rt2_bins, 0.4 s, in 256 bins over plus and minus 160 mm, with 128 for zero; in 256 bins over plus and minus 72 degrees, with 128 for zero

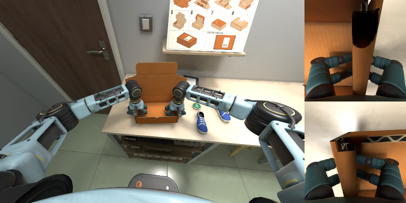R 504 -100 14, 0 1 -100, -9 100 1, 3, tips 19 -13 108, 19 6 108, -19 8 108, -19 -12 108. L 490 131 15, 0 0 -100, -12 99 0, 3, tips 19 12 108, 19 -7 108, -19 -8 108, -19 12 109. Base. Camera 131 7 575, 64 6 -76, 9 -100 0

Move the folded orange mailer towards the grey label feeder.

0 131 130 116 127 128 123 255 128 128 128 128 128 128 128 128 128 128 128 128 146 131 117 128 128 120 255 128 128 128 128 128 128 128 128 128 128 128 128 128 128 128
